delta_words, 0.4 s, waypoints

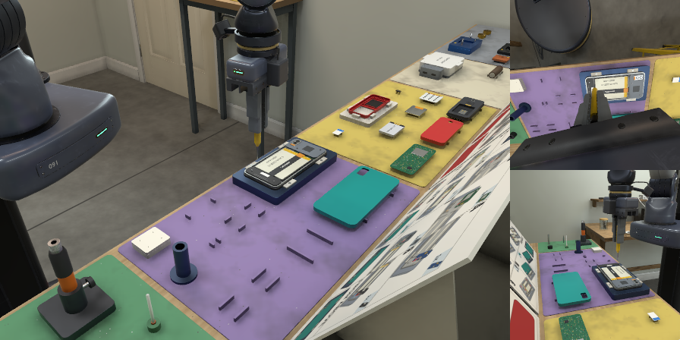R 2 334 649, 0 100 0, 50 0 87, 11. Base. Camera 449, -1 55 83, 100 1 0

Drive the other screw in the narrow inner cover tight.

R left 11 down 10 near 10 ccw 8 close 11 B500500500
